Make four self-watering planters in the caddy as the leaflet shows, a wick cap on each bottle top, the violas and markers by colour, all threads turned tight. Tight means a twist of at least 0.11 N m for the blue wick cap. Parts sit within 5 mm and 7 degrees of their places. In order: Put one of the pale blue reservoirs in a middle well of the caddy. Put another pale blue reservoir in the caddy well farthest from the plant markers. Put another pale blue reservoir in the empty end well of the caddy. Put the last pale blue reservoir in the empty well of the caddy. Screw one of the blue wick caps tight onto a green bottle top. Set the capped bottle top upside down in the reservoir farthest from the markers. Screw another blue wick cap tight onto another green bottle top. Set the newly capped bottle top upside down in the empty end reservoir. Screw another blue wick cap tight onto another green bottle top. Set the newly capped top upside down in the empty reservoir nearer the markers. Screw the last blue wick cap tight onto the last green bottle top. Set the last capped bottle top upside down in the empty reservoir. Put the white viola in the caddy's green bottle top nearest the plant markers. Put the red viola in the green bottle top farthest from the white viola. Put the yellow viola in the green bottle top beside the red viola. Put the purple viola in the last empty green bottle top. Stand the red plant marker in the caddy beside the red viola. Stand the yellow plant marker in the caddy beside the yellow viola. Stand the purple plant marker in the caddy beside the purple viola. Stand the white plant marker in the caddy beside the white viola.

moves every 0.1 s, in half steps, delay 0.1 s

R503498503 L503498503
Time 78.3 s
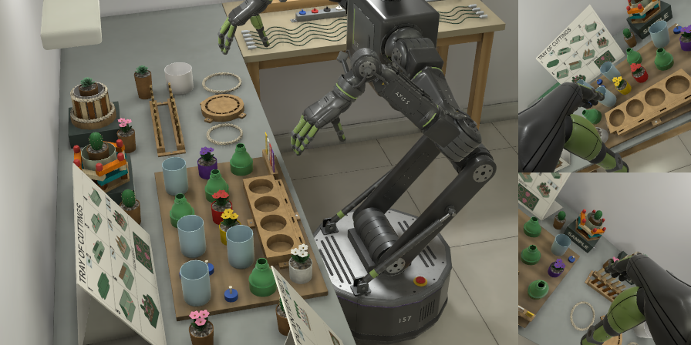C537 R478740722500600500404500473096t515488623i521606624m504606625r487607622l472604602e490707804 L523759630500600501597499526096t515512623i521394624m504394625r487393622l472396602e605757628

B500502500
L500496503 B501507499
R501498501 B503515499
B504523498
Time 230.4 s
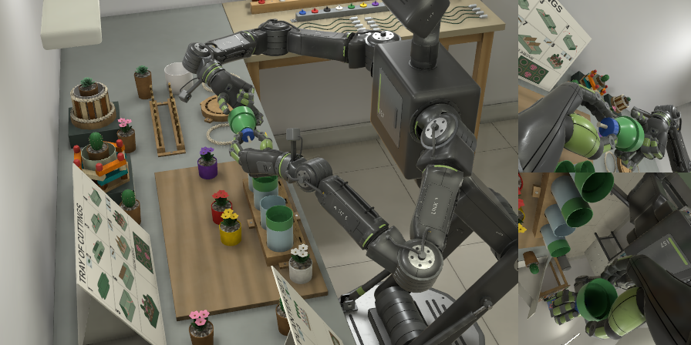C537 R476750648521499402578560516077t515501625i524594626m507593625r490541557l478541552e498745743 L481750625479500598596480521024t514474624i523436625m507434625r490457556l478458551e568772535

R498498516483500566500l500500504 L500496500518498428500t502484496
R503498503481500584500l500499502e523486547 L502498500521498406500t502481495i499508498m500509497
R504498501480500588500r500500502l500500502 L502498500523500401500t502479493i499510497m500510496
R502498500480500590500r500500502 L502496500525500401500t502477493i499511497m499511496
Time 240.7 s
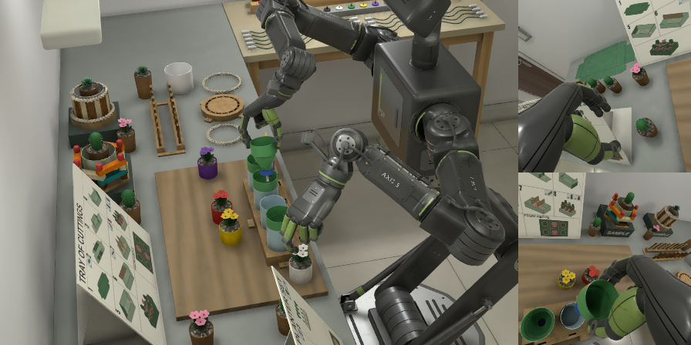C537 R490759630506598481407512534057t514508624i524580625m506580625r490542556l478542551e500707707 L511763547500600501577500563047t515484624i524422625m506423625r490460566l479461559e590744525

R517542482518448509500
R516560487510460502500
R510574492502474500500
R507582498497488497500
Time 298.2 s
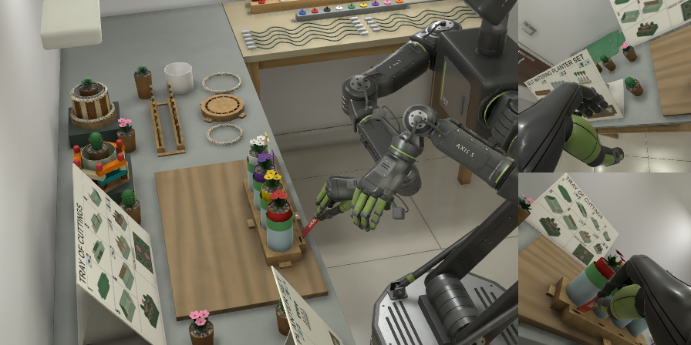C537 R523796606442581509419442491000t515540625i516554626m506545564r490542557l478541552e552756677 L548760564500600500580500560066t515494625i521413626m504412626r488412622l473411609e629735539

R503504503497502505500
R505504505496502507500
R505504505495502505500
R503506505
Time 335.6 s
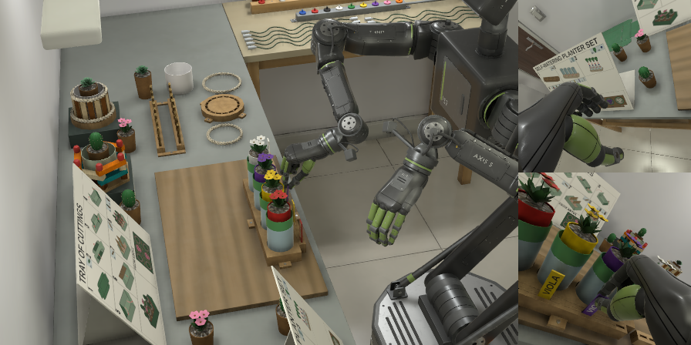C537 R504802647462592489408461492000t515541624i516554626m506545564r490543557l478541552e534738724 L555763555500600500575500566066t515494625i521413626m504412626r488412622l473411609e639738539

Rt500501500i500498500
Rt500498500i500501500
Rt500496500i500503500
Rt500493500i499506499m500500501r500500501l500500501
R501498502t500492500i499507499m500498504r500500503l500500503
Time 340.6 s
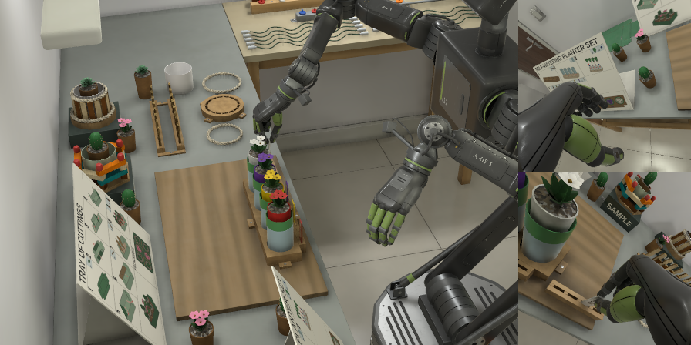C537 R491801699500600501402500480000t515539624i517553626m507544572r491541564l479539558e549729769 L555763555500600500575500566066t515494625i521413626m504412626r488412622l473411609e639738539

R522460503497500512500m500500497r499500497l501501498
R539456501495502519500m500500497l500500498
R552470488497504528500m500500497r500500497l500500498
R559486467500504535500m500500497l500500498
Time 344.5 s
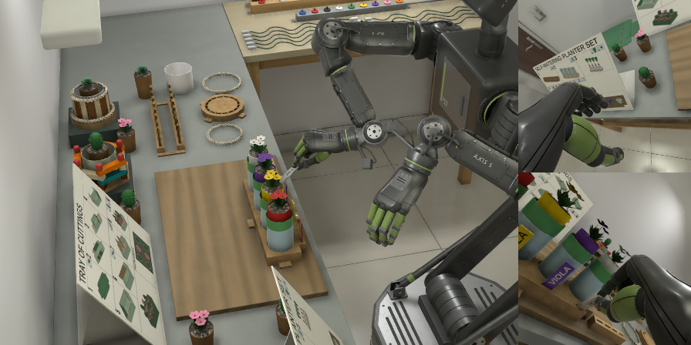C537 R511800664438577512422439488000t515540624i517553626m507544564r490542557l478541552e535734719 L555763555500600500575500566066t515494625i521413626m504412626r488412622l473411609e638739539

R492492500503502488500
R490492498504502484500
R490492498504500484500
R488492499502500484500t502508498
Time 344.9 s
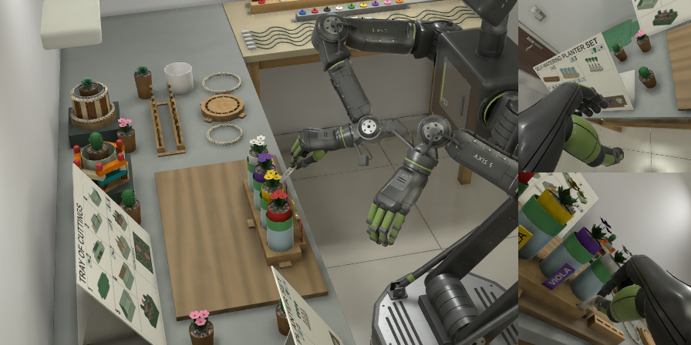C537 R509799664445582514416446487000t515540624i517553626m507544564r490542557l478541552e535732721 L555763555500600500575500566066t515494625i521413626m504412626r488412622l473411609e639739539

R488492499500500484500
R490492500500500484500
R489494502500498484500
R489494503498498483500
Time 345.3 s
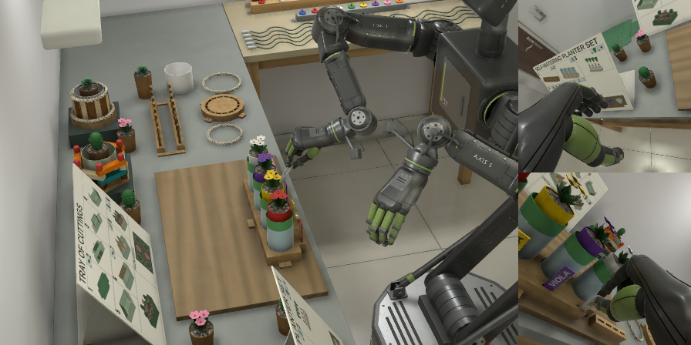C537 R507798663456588515410457487000t515540624i516554626m507544564r490542557l478541552e535729725 L555763555500600500575500566066t515494625i521413626m504412626r488412622l473411609e639739539

R488496507496498485500
R488496507495498486500
R489496510495498488500
R491500510492498492500
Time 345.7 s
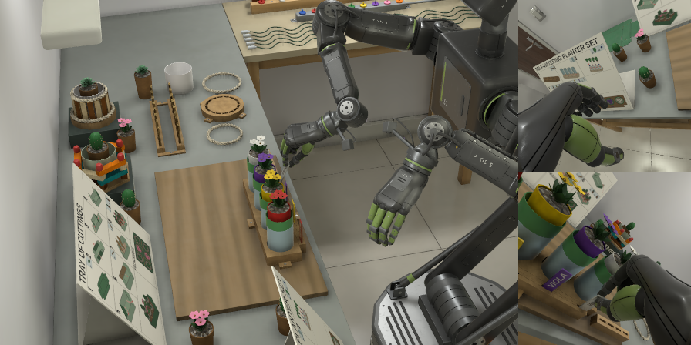C537 R505797664466593512406467486000t515540624i516554626m507544564r490542557l478541552e536727730 L555763555500600500575500566066t515494625i521413626m504412626r488412622l473411609e639739539

R491504510490498498500
R491506510490496500500
R504500501504500499500
hold
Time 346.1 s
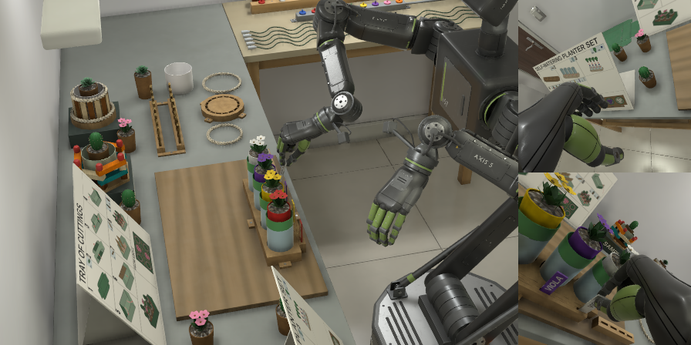C537 R503797665468595505406469487000t516540625i516553626m507544564r490542557l478541552e536727736 L555763555500600500575500567066t515494625i521413626m504412626r488412622l473411609e639739539

hold
hold
hold
hold
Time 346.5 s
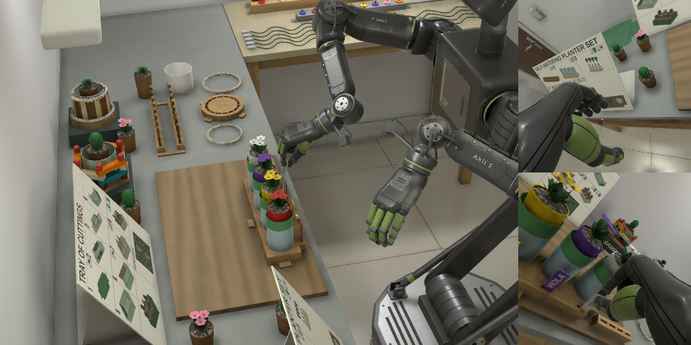C537 R504797664468594509406470486000t516540625i517553626m507544564r490542557l478541552e536727734 L555763555500600500575500566066t515494625i521413626m504412626r488412622l473411609e639739539

R504494501
R506488499501500502500
R512488501500500510500
R518492502495502519500
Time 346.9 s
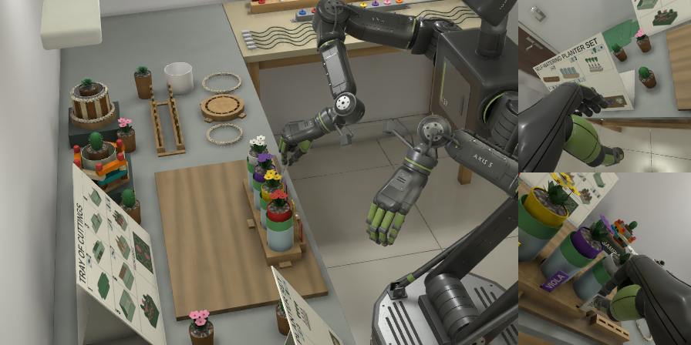C537 R504796664467594510406468486000t516540625i517553626m507544564r490542557l478541552e536726733 L555763555500600500575500566066t515494625i521413626m504412626r488412622l473411609e639739539

R521500505495502528500
R523506506496500532500
R525508506494500534500
R525508506494500532500e497516454
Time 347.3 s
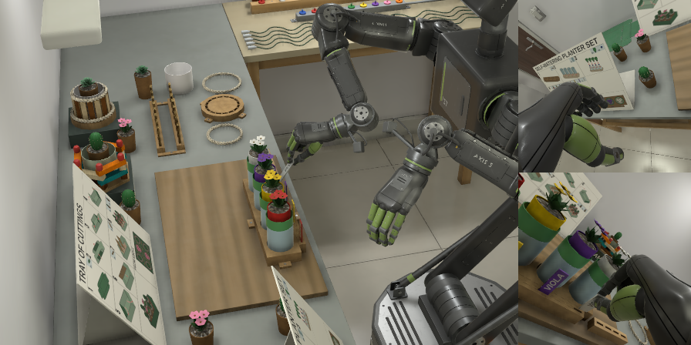C537 R508796665448585507415449488000t516540625i517553626m507544564r490542557l478541552e535729729 L555763555500600500575500566066t515494625i521413626m504412626r488412622l473411609e639739539

R519508505496500526500e500506451
R514504503497502520500e502508457
Re501506478
R503500503499500504500
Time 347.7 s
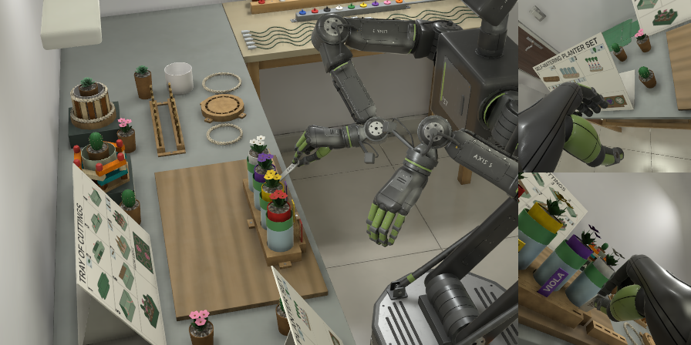C537 R511797665433574505425434490000t516540625i517553626m507544564r490542557l478541552e535731720 L555763555500600500575500567066t515494625i521413626m504412626r488412622l473411609e639738539

hold
hold
hold
hold
R501498502501500502500
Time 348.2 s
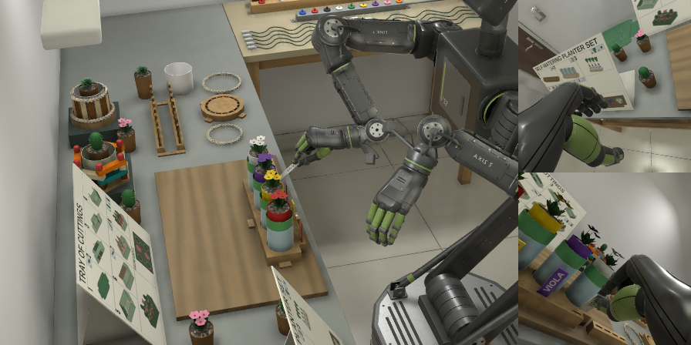C537 R511797665433574505426433490000t516540625i517553626m507544564r490542557l478541552e535732719 L555763555500600500575500566066t515494625i521413626m504412626r488412622l473411609e639738539

R503500503502500507500
R505504503502500507500
R503506503
R501504502
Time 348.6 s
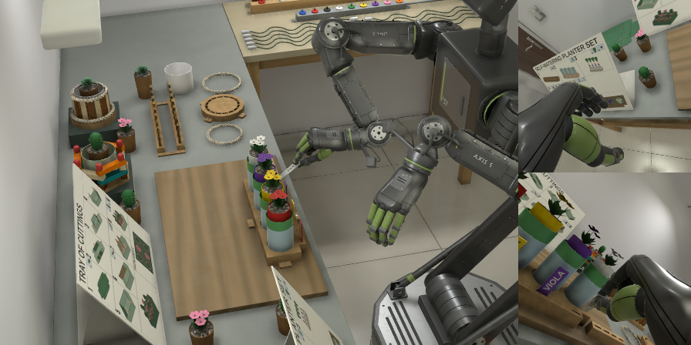C537 R512798665430571506428431489000t516540625i517553626m507544564r490542557l478541552e535733717 L555763555500600500575500566066t515494625i521413626m504412626r488412622l473411609e639738539

R501506502
R501506502
hold
R501502502
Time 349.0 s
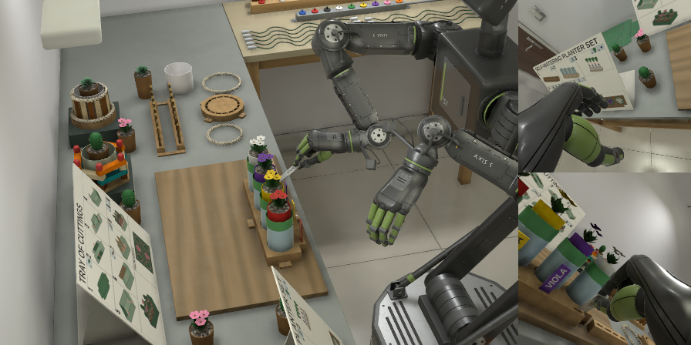C537 R512800665430571506428431489000t516540625i517553626m507544564r490542557l478541552e535734717 L555763555500600500575500566066t515494625i521413626m504412626r488412622l473411609e639738539

hold
R501500502
R501500502
R501502502
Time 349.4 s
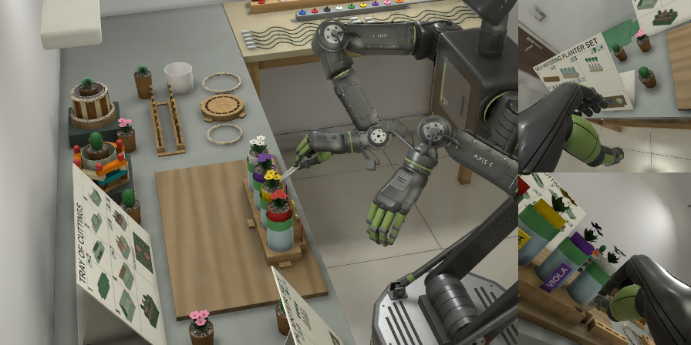C537 R512800665430571506428431489000t516540625i517553626m507544564r490542557l478541552e535735716 L555763555500600500575500566066t515494625i521413626m504412626r488412622l473411609e639738539

hold
R501500502
R501500502
R501500502
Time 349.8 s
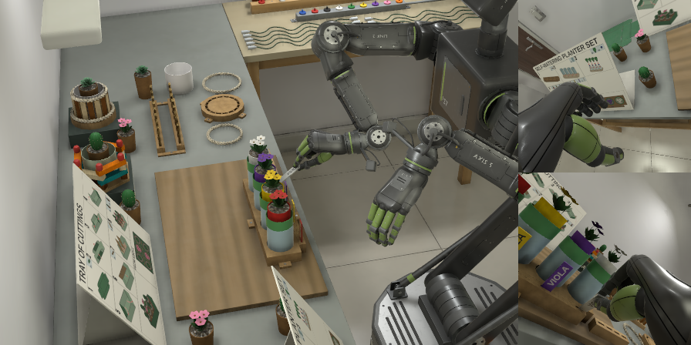C537 R512801665430571506428431489000t516540625i517553626m507544564r490542557l478541552e535735716 L555763555500600500575500566066t515494625i521413626m504412626r488412622l473411609e639738539

R501500502
R500502502
hold
R501498502
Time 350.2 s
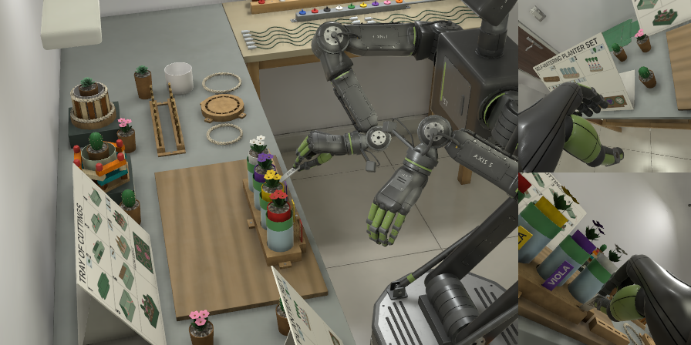C537 R511801665430571506428431489000t516540625i517553626m507544564r490542557l478541552e535735716 L555763555500600500575500566066t515494625i521413626m504412626r488412622l473411609e639738539

hold
hold
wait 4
R498496501501500496500
R492494498503502488500
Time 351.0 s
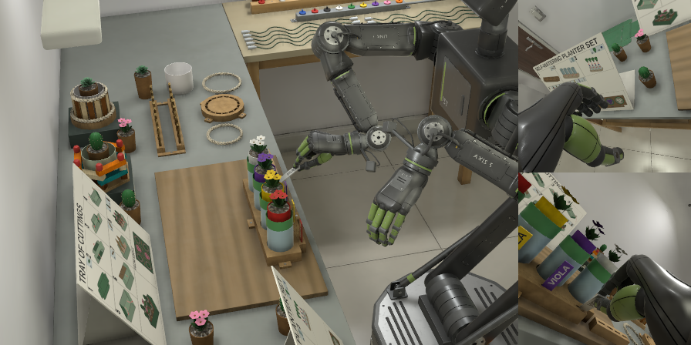C537 R512801665430571506428431489000t516540625i517553626m507544564r490542557l478541552e535735716 L555763555500600500575500566066t515494625i521413626m504412626r488412622l473411609e639738539

R490492498502502484500
R491492496502502484500
R490492498502502484500
R488492499502500484500
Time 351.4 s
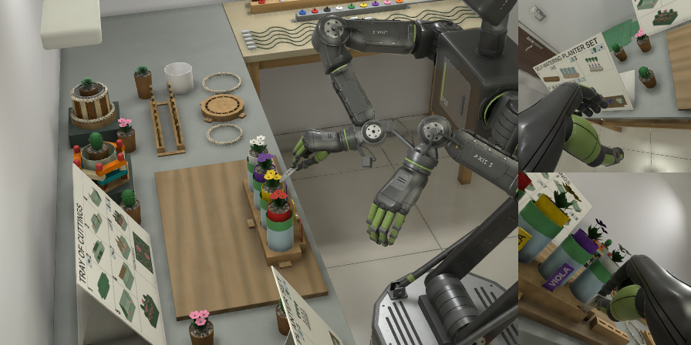C537 R510800664438578508422439489000t516540625i517553626m507544564r490542557l478541552e535732719 L555763555500600500575500566066t515494625i521413626m504412626r488412622l473411609e639738539

R488494499502498484500
R488494499500498484500
R489494503498498483500
R488496505496498485500
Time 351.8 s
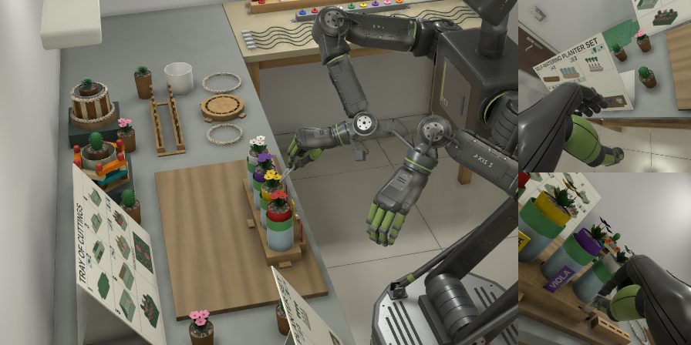C537 R508799664448585508415449488000t516540625i517553626m507544564r490542557l478541552e536728723 L555763555500600500575500566066t515494625i521413626m504412626r488412622l473411609e639738539

R488498507496498485500
R489498510496498485500
R489500510495498486500
R502500500501500502500
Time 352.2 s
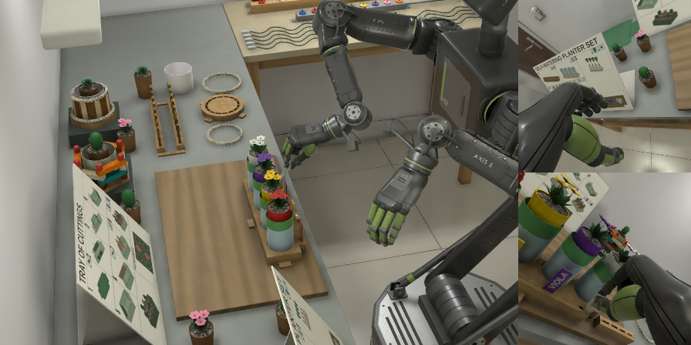C537 R505798664458591505409459488000t516540625i517553626m507544564r490542557l478541552e536725730 L555763555500600500575500566066t515494625i521413626m504412626r488412622l473411609e639738539

hold
hold
hold
hold
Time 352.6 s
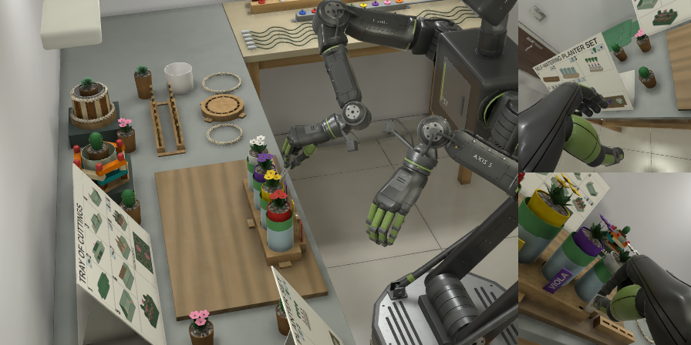C537 R505798664458590505410459488000t516540625i517553626m507544564r490542557l478541552e536726729 L554763555500600500575500566066t515494625i521413626m504412626r488412622l473411609e639738539

hold
R506492501500500502500
R508488500497500505500
R514490503493498513500
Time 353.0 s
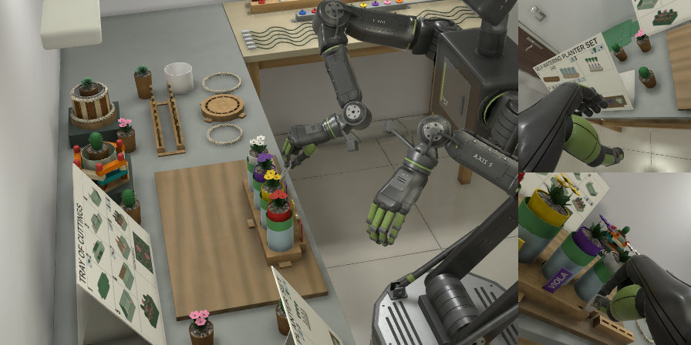C537 R506798664457590506410458488000t516540625i517553626m507544564r490542557l478541552e536725729 L555763555500600500575500566066t515494625i521413626m504412626r488412622l473411609e639738539

R519496507488498522500
R522502510485496527500t500509497i501493498
R522506512483496529500e498506465
R520506509484496525500e507478436
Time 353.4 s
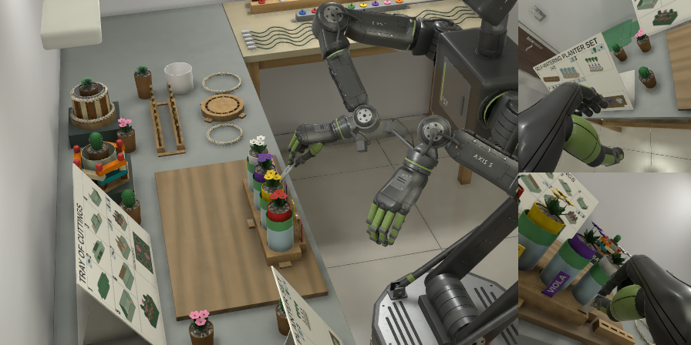C537 R509797665444583498417445490000t516540625i516554626m507544564r490542557l478541552e535728728 L555763555500600500575500566066t515494625i521413626m504412626r488412622l473411609e639738539

R513502505489498518500e510468433
R507500504496500509500e508482459
Re504492483
hold
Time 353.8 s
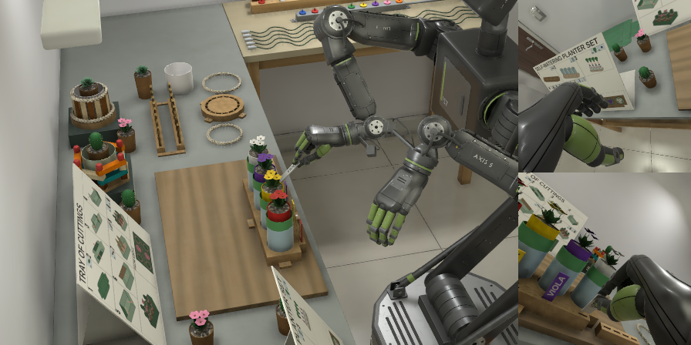C537 R511798665433574490426433493000t515540624i516554626m507544564r490542557l478541552e537724716 L555763555500600500575500567066t515494625i521413626m504412626r488412622l473411609e639738539

hold
hold
R501498502
hold
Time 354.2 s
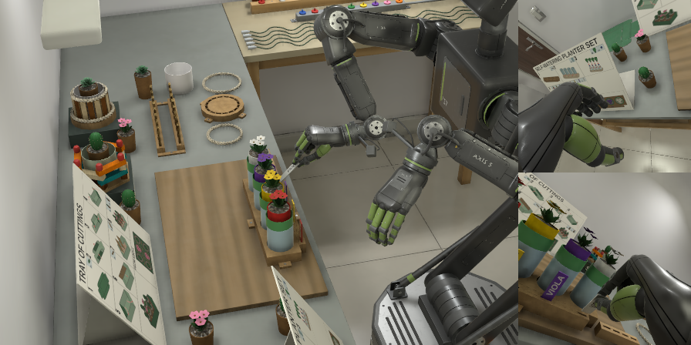C537 R511798665434574490426433494000t515540624i516554626m507544564r490542557l478541552e537724716 L555763555500600500575500566066t515494625i521413626m504412626r488412622l473411609e638739539

R503502503
R503506503
R501506502
R501506502
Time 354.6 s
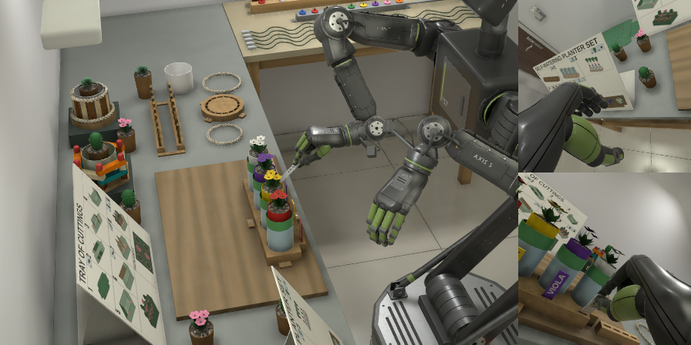C537 R512799666434574490426433494000t515540624i516554626m507544564r490542557l478541552e537724716 L555763555500600500575500566066t515494625i521413626m504412626r488412622l473411609e639739539

R501506502
R501506502
hold
R501500502
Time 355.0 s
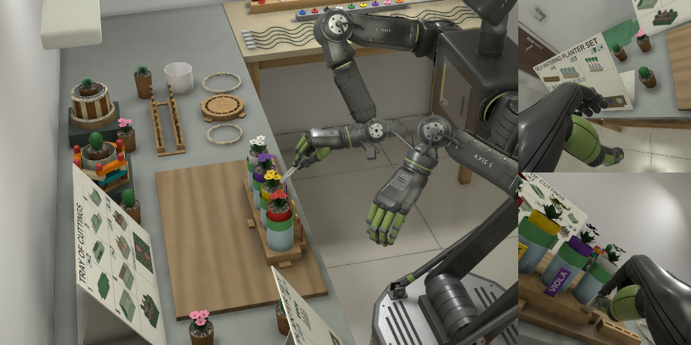C537 R511800666434574491426433494000t515540624i516554626m507544564r490542557l478541552e537726715 L555763555500600500575500566066t515494625i521413626m504412626r488412622l473411609e639739539

R501500502
R501502502e502500490
hold
R501500502
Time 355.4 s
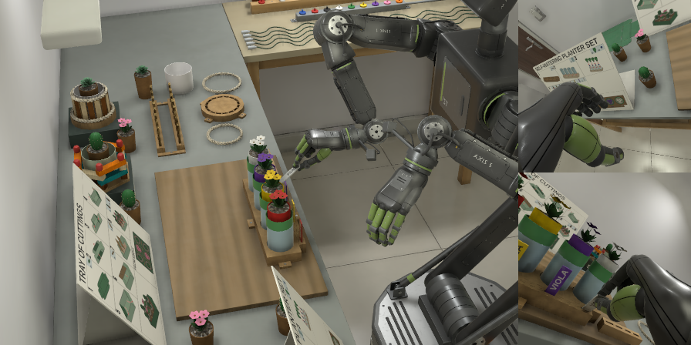C537 R511801666434574490426433493000t515540624i516554626m507544564r490542557l478541552e537726715 L555763555500600500575500566066t515494625i521413626m504412626r488412622l473411609e639739539

hold
R501502502
hold
R501498502
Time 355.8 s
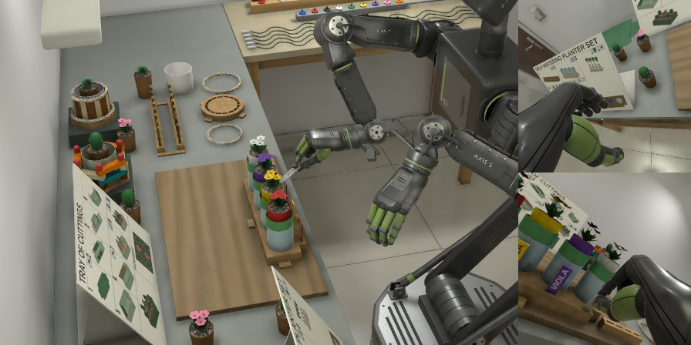C537 R512802666434574490426433494000t515540624i516554626m507544564r490542557l478541552e537726714 L555763555500600500575500566066t515494625i521413626m504412626r488412622l473411609e639739539

hold
R500498502
hold
hold
hold
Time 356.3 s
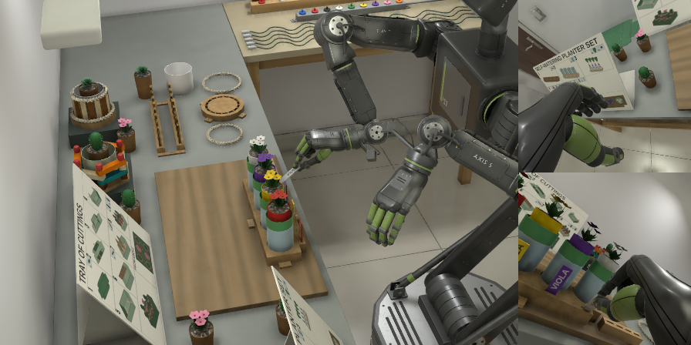C537 R512801666434574491426433494000t515540624i516554626m507544564r490542557l478541552e537726714 L555763555500600500575500566066t515494625i521413626m504412626r488412622l473411609e638739539

hold
R496496501501500494500
R492494498505500489500e498486524
R490492498506498485500e501486529
R490492498504498484500e501484531
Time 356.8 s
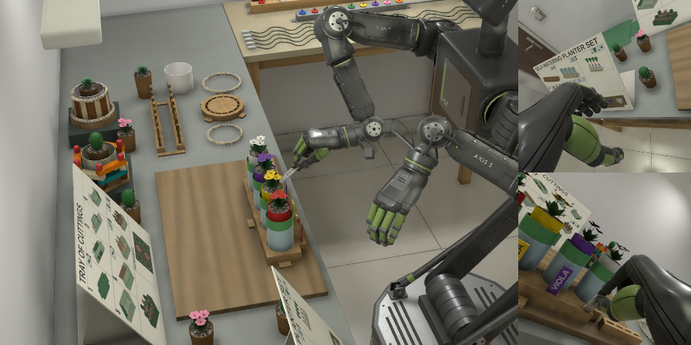C537 R511801665438578492423437492000t515540624i516554626m507544564r490542557l478541552e537724716 L555763555500600500575500566066t515494625i521413626m504412626r488412622l473411609e639738539

R490492498504498484500e501484529
R488492499506500483500e505482524
R488492497504500483500
R490492498504498484500
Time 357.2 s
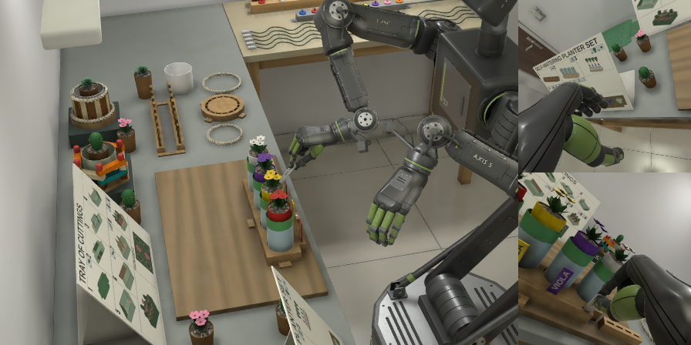C537 R508799664448585495415448489000t515540624i516554626m507544564r490542557l478541552e537721723 L555763555500600500575500566066t515494625i521413626m504412626r488412622l473411609e638739539

R490492500504498484500
R487494501500498484500
R489494503498498483500
R488494505498498483500
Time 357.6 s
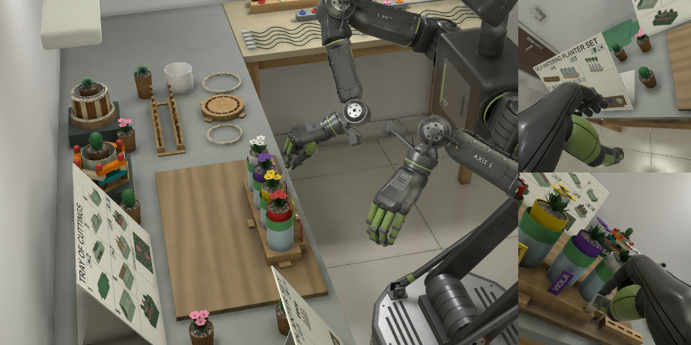C537 R506799664459591495410459487000t515540624i516554626m507544564r490542557l478541552e539717727 L555763555500600500575500566066t515494625i521413626m504412626r488412622l473411609e638739539

R488496505496498483500e500504533
R490496506493498488500e497514538
R490498508492498492500e497518536
R489500510491496494500e500514533
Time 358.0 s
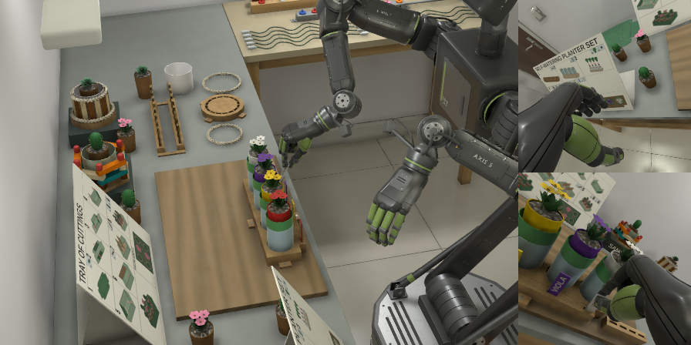C537 R504798664469595491406468487000t515540624i516554626m507544564r490542557l478541552e539717735 L555763555500600500575500566066t515494625i521413626m504412626r488412622l473411609e639738539

R489502510491496494500e502510527
R491506510493498496500e501514523
R501498502500500500500e499502494
Rt501507497i501491497
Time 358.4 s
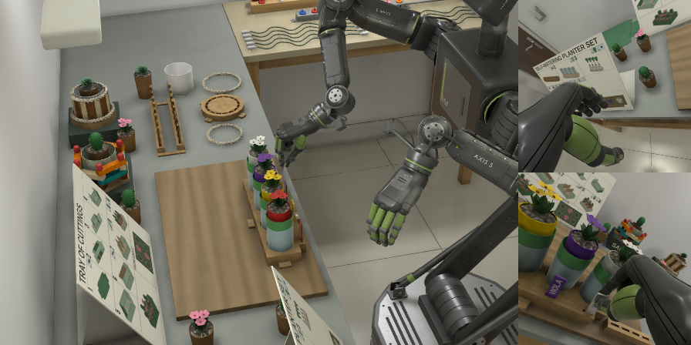C537 R502798665473595485405471487000t515541624i516554626m507544564r490542557l478541552e540719741 L555763555500600500575500567066t515494625i521413626m504412626r488412622l473411609e639739539

hold
hold
hold
hold
